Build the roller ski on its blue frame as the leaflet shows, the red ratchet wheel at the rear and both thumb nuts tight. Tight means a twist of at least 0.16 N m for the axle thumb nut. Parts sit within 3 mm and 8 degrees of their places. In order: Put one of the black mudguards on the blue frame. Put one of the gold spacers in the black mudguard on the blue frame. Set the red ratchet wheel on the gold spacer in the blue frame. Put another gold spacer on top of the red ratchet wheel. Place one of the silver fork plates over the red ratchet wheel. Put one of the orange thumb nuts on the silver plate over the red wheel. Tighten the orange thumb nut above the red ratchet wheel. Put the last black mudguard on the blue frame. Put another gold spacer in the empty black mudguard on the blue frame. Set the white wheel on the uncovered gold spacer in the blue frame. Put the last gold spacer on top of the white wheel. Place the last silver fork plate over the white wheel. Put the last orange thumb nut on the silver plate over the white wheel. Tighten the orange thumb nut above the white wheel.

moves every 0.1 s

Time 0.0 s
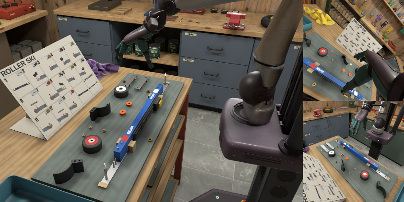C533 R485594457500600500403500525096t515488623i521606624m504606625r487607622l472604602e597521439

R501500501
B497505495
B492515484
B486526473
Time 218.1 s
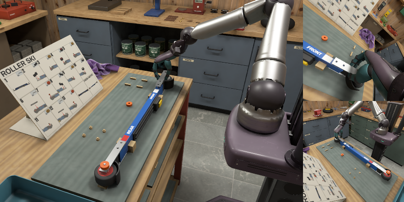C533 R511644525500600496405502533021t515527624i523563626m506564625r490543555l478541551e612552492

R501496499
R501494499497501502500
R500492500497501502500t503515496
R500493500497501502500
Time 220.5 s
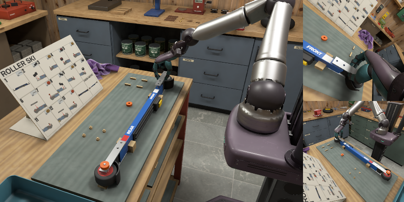C533 R511644525498600499405498533021t515527624i523563626m506564626r490543555l478541551e612551491

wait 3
R501501500
R501502499
R501505499
R500506499
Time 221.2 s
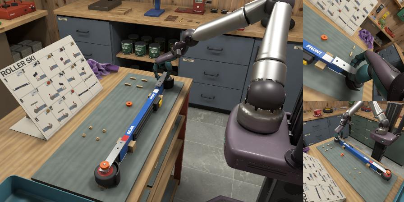C533 R512645525498600499405498533021t515527624i523563626m506564626r490543555l478541551e612551491

R500508499
R500508499
R501507499
R501505499
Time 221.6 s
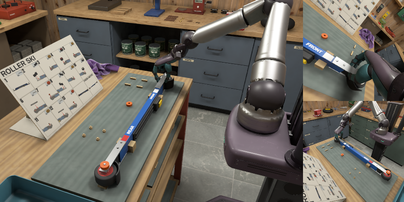C533 R512648525498600499405498533021t515527624i523563626m506564626r490543555l478541551e611552492

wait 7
Rt500507498i500496499m500497499
Rt500499500i500499500m500499500
Rt500498500i500502500m500502500
Rt500496500i499504500m500504500
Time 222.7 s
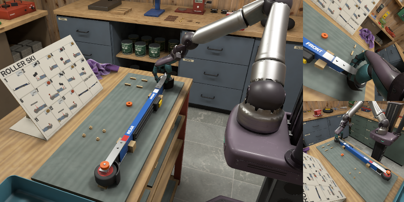C533 R512648525498600499405498533024t515525624i524564626m506564626r490543555l478541551e611552492

Rt500492499i500512499m500510499r500499502l500499502
R500500499t500493500i500510499r500496503l500499504
Rt500497500i500506499m500506500r500499505l500499503
Rt500501500m500501500r500499503l501499505
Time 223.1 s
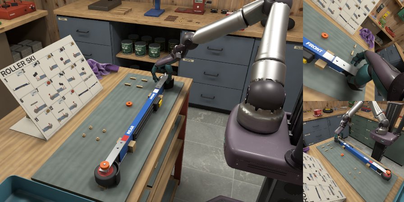C533 R512648525498600499405498533041t515518624i523574625m506574625r490540559l478540554e611552492

R500497499t500502500i500499500r500500507l501499504
R501492499r500499505l501499504
R498484497500499500500r500499505
R493476492501496500500r500500502
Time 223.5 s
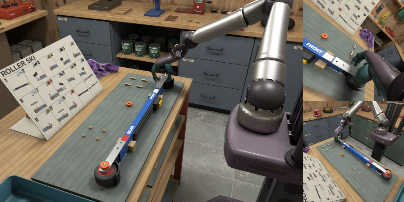C533 R511646525498600499405498533038t515520624i523574625m506573625r490540565l479539559e611551492

R482476483501491500500
R470483472501486500500
R458494463500481499500e480514519
R451503456500477499500
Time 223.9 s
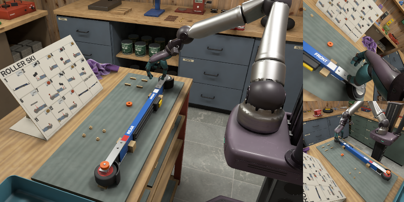C533 R503640518498600500402498520038t515520624i523574625m506573625r490540566l479539559e609552493

R447508453500475499500
R446510451501474500500
R448512452501475500500
R452514456501477500500
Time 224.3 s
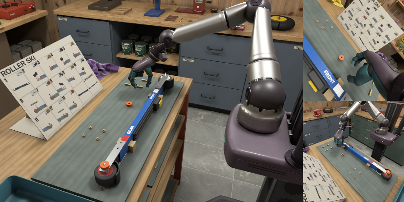C533 R486643502499600500400499491038t515520624i523574625m506573625r490540566l479539559e595560501

R461519464500482500500
R473523474500487500500e469526513
R485522485
R494517493
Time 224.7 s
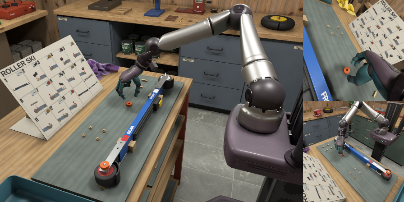C533 R475650492500600500404500473038t515520624i523574625m506573625r490540566l479539559e584569506

R499510497500499500500
hold
hold
hold
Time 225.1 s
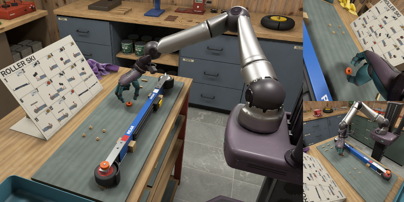C533 R474653492500600500404500472038t515520624i523574625m506573625r490540566l479539559e582570506

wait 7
R500502499
R500506500
R500512500
R501515500
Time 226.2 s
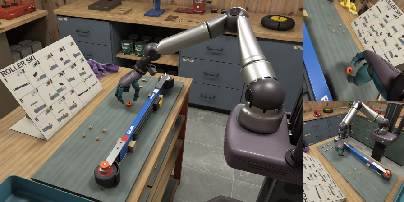C533 R474656492500600500404500472038t515520624i523574625m506573625r490540566l479539559e582571507

R501514499
R501510499
hold
hold
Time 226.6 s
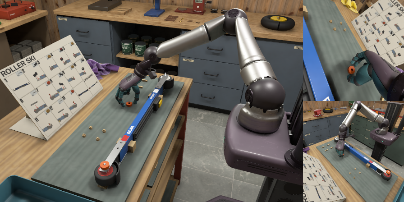C533 R474659492500600500404500472038t515520624i523574625m506573625r490540566l479539559e581572507

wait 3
Rt500504500i500496500m501495500
hold
Rt500504500i500496500m500495500
Rt500504500i500496500m500495500
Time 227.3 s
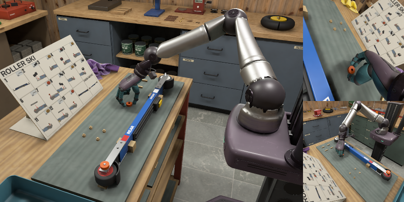C533 R474659492500600500404500472031t515523624i523570625m507569625r490540566l479539559e581572507

Ri500496500m500495500
Rt500504500i500496500m500495500
Rt500504500i500496500m500495500
Rt500499500i500496500m500499500
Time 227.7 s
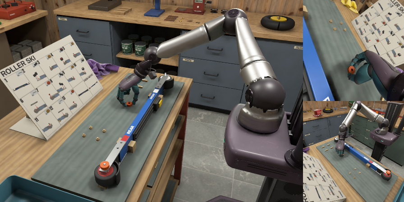C533 R474659492500600500404500472023t516527624i523565625m506564626r490540566l479539559e581572507

Ri500496500
R501500499i500495500m500501499
Rt500504499i500500499m500498499
Rt500509498i500499499m500496499r500500499l500500499
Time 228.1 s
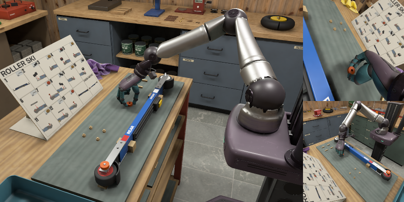C533 R474659492500600500404500473023t515525624i524562626m506564625r490540566l479539559e581572507

Rr500500497l500500497
Ri499497500
R501499499t501509498i499496499m499495498r500500497
R501495500t501510498i499495499m499494498r500500497l501501498
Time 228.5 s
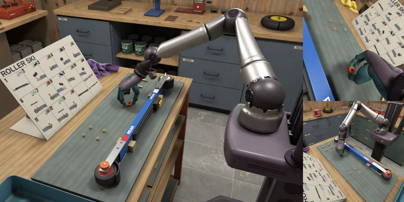C533 R474659492500600500404500473021t515527624i523563625m506563625r490540563l479539556e581572507

R502491500500498500500l501501498
R505485504500495501500r500500497l501501498
R508481507500490501500t500511498r500500497l500500498
R513482514500485500500l500500498
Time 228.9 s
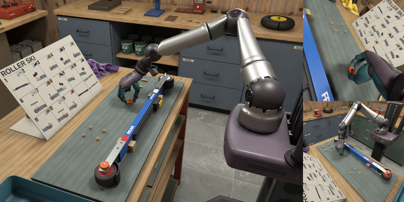C533 R475655493500600500405500468020t516527624i523562625m506563625r491540560l479540554e584573508

R516484517500480500500m500494497r500501497l500500498
R519488520500477500500l500501498e515534513
R521489520500475500500t501513496i499494498m500493497
R521490521500474500500t501514496r499501499l500501499
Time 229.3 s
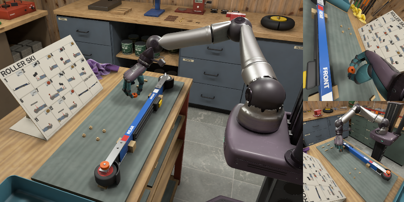C533 R480651498500600500414500449020t515528624i523562625m506563625r491541557l479540552e589583512

R521490521500474500500l500501499
R520490521500475500500r499501499
R521490521500475499500m500492497r500502499
R520490520500475499500
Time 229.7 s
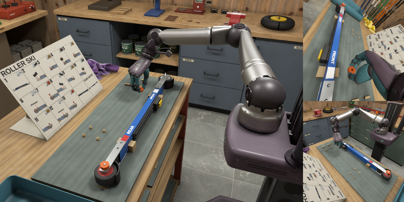C533 R487648506499600500435500424020t516528624i523562625m506563625r490542556l478542551e589589514

R520490520500475499500
R520489520500475500500e488509501
R520489520500475500500
R521490521500474500500
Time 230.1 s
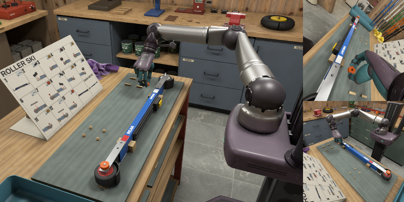C533 R494645514499600500459500409020t516528624i523562625m506563625r490543556l478542550e586592514

R521490521500474499500
R520490520500475499500
R520490520501475499500
R520489520501475500500
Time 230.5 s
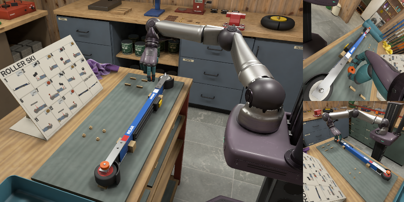C533 R501642521499600499487499401020t516528624i523562625m506563625r490543556l478542550e581592514

R521489520501475500500e482488496
R521489521500475499500e479481493
R520490520500475499500e479475490
R519491519500476499500e476467486
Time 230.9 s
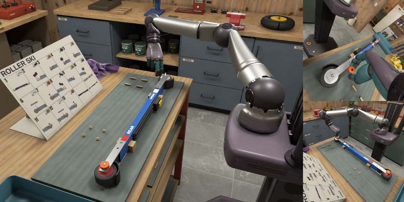C533 R507638528500600499516499401020t516528624i523562625m506563625r490543556l478542550e575587512

R517492517500478499500t500513496e472457478
R516492516501479500500e467453474
R516493516501480500500e462456469
R516495516501482500500e464466470
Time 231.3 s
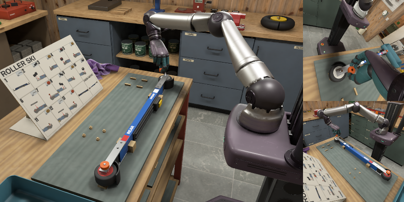C533 R512637533500600499538499407020t515528624i523562625m506563625r490543556l478542550e566573504

R514500513501485500500e473481480
R511505510501489500500e485494491
R507509505
R503508502
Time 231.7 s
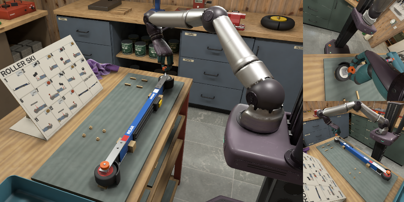C533 R516637538500600500553500415020t515528624i523562625m506563625r490543556l478542550e559568499

R501505500
R501502499
hold
hold
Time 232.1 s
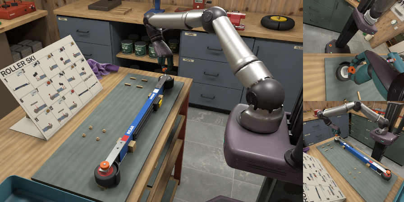C533 R516639538500600500553500415020t515528624i523562625m506563625r490543556l478542550e559569499

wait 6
R501500499
R501502498
R502504498
R502506498
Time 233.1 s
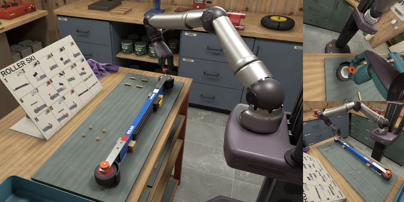C533 R517640538500600500553500415020t515528624i523562625m506563625r490543556l478542550e559569499

R501507499
R501508499
R501507499
R501506498
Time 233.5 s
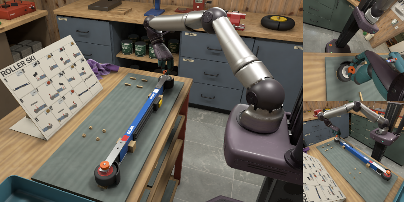C533 R517642538500600500553500415020t515528624i523562625m506563625r490543556l478542550e559570500

hold
hold
hold
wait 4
R500500499500522500500
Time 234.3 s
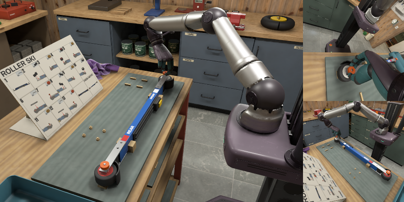C533 R517643538500600500553500415020t515527624i523562625m506562625r490543556l478542550e559570500

R500500499500546500500
R501500499500565500500
R501499499500571501500
R501499499500572501500
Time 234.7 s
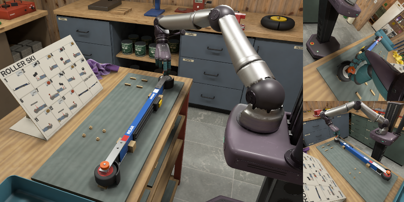C533 R517643538501600500497501400020t514527624i523561625m506562625r490543556l478542550e568567502

R501499499500573501500
R501499500500573501500
R501499500500574501500
R501499500500574501500
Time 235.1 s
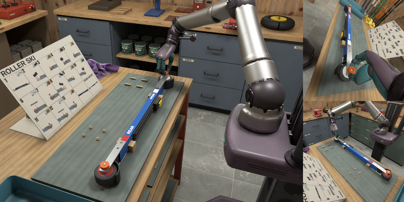C533 R516643537501600500432500426020t514527624i523561625m506563625r490543556l478542550e582553496

R501499500500574501500
R502500499500573500500
R502500499501572500500
R503500499501567500500
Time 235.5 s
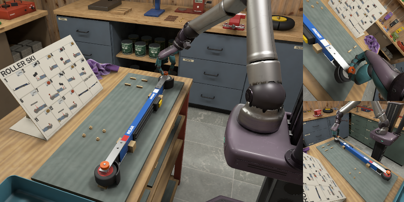C533 R516643538500600499401500511020t514527624i523561625m506563625r490543556l478542550e586539482

R503500499501561500500
R503500499501554500500t502513497i500496499m499491496
R502500499501547499500e450487457
R502500499501540499500
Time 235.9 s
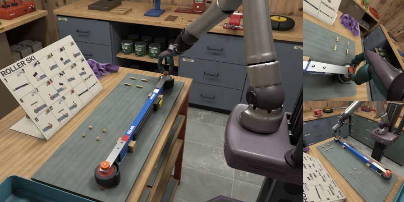C533 R516644538500600499428501569019t514528624i524562625m506563625r490543556l478542550e574532467

R501500499501536499500
R501500498501534500500e439506455
R501500498501535499500e435513453
R501500498500536499500
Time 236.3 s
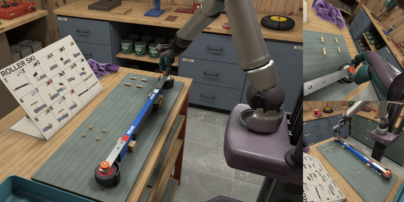C533 R516644538499600499461500592019t515528624i524562625m505563625r490543556l478542550e556533453

R501500498500537499500e433528452
R501500499500541499500
R501500499500551499500e425556451
R501499499500562498500e425569459
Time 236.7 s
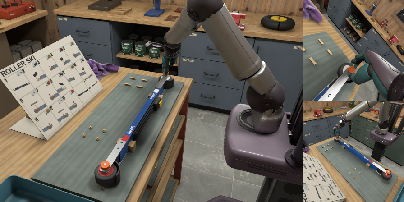C533 R517644538499600499507502600019t515528624i524562625m506563624r490543556l478542550e534543438

R500499498501569498500
R500499498501572498500i498494498
R500500498501573498500
R500500498500573499500
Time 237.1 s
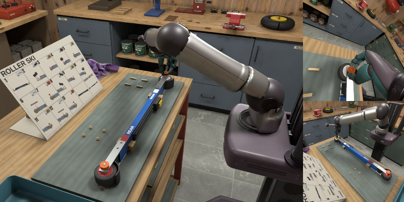C533 R516643538499600500576501565019t515528624i523562625m505563625r490543556l478542550e515567434

R501500499500573499500
R501500499499572500500
R501500499499572500500
R501500499499569500500
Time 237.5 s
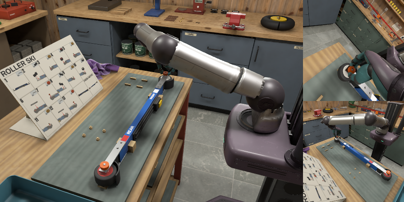C533 R516644538500600501600500498019t515528624i523562625m505563625r490543556l478542550e513580454

R501500499499562500500
R501500499498554501500e533491556
R501500499499546501500e540475549
R500499499499532501500
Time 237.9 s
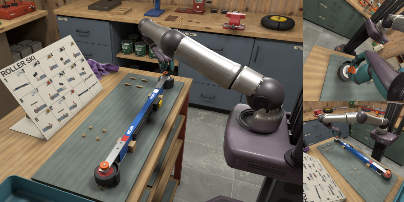C533 R517644538501600500571500429019t515528624i523562625m505562624r490543556l478542550e521580473

R500499499500517501500
hold
R500499499
hold
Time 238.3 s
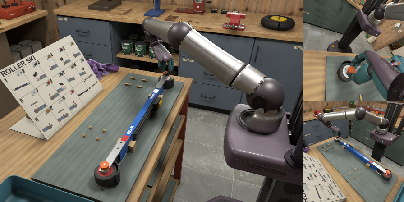C533 R517644538501600500559500419019t515528624i523562625m505563624r490543556l478542550e526577477

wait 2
Rt500506498i500497499m500495498
Rt499500500i500499500m500499500
Rt500498500i500502500m500502500
Rt500496500i500504500m500504500
Rt500496500i500505500m500505500
hold
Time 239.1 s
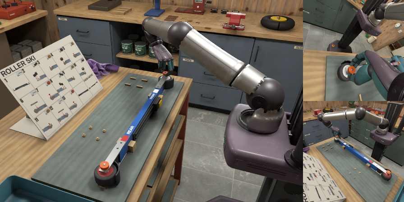C533 R516644538500600500559500420027t515524624i523566625m505566625r490543556l478542550e526576477

Rt500499500i500504500m500503500r500498502l500499502
Ri500503500m500502500r500499504l500499503
R501499499500488500500m501502500r500498507l501498506
R501499499500466500500l501498505
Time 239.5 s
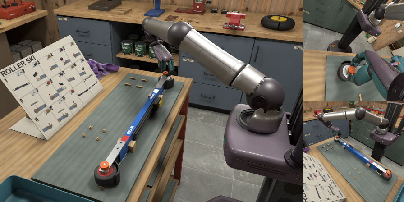C533 R517644538500600500561500421032t515523624i523570625m506570625r490542560l478540554e526576476

R500499499500445500500i500501500r500500504l500500502
R500499499500433500500r500500502l500500502
R501499499500428499500r500500502
R501498499501427499500r500499503l501499503e496460440
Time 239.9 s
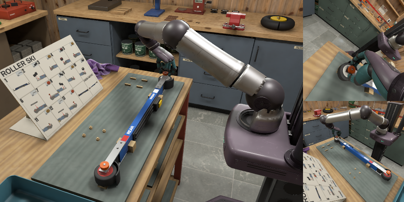C533 R516644538499600500597501476033t515523624i523571625m506571625r490541564l478539557e520570462

R501498499501426499500r500500502l500500502
R501498499501427499500r500499501
R501499499501427499500l500500501
R500499499501427499500
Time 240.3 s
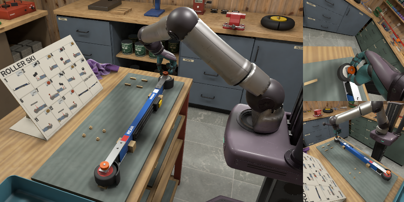C533 R517644538500600500584501555033t515523624i523571625m506571625r490540566l478539559e524555445

R500500499501426500500
R500500498500426500500
R501500498501433500500
R501499499501443501500
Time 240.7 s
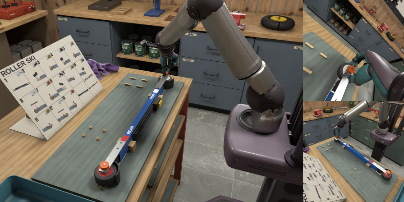C533 R516644538501600499516501599033t515523624i523571625m506571625r490540566l479539560e540539444

R500499499501453501500
R500498500501459501500e556481536
R501498500501463501500
R502498500501466501500e558492539
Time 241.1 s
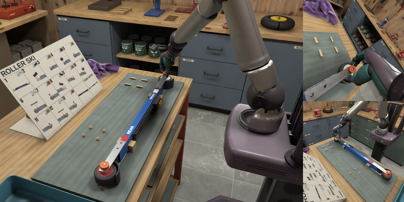C533 R516644537501600500466501594033t515523624i523571625m506571625r490540566l479539560e558532455

R501498500500467501500e560497541
R501497500500468501500
R501498500500467501500e561508542
R501498501500463501500e564515544
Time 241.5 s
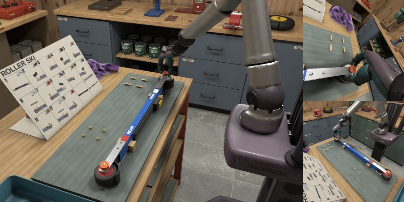C533 R516644537502600500434501575033t515523624i523571625m506571625r490540566l479539560e577532468

R500497501500458502500
R500497501499454502500
R501496501499446502500
R501496501499437502500e549554554
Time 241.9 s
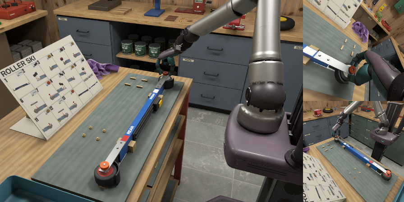C533 R516644537502600500406502534033t515523624i523571625m506571625r490540566l479539560e597541484

R502497501499431502500
R502498501499428502500
R502499500499427501500
R501500500499427501500
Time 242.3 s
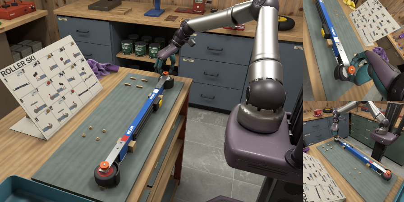C533 R516643538500600501410501456033t515523624i523571625m506571625r490540566l479539560e603560500

R501500499499427500500
R501500499499427500500
R501499498499427499500
R501499498499427499500
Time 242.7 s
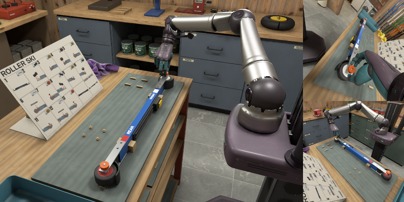C533 R516644538499600501472501404033t515523624i523571625m506571625r490540566l479539560e586574509

R501499498500428498500
R501499498500431498500e443503489
R501498498499451498500
R501498499499472499500
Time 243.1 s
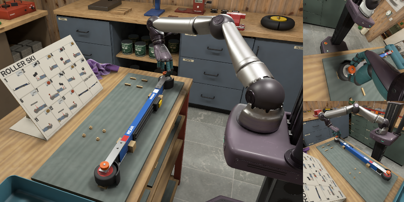C533 R516644538500600501546501411033t515523624i523571625m506571625r490540566l479539560e568577507

hold
hold
hold
hold
